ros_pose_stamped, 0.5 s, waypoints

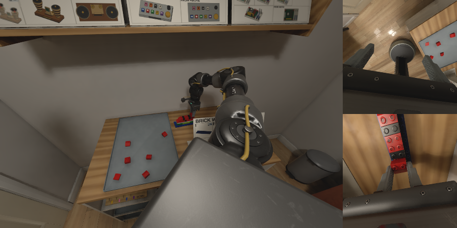R 360 -720 93, 0 0 -100, 76 -65 0, 30. L 585 186 483, 0 0 -100, 0 -100 0, 110. Base. Head -54 41. Camera 99 -69 690, 44 -61 -66, -81 -58 0
right_pose: {position: {x: 0.3599, y: -0.7201, z: 0.0932}, orientation: {x: 0.909, y: 0.417, z: 0.001, w: 0.000}}
right_gripper: {position: 0.0303}
left_pose: {position: {x: 0.5855, y: 0.1860, z: 0.4835}, orientation: {x: 1.000, y: 0.000, z: 0.000, w: 0.000}}
left_gripper: {position: 0.1100}
base: {forward: 0.0000, left: 0.0000, turn_left: 0.000}
head: {pan: -0.950, tilt: 0.721}

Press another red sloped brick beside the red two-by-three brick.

right_pose: {position: {x: 0.3627, y: -0.7190, z: 0.0736}, orientation: {x: 0.908, y: 0.420, z: 0.002, w: 0.001}}
right_gripper: {position: 0.0002}
left_pose: {position: {x: 0.5859, y: 0.1861, z: 0.4832}, orientation: {x: 1.000, y: 0.000, z: -0.001, w: 0.000}}
head: {pan: -0.948, tilt: 0.721}
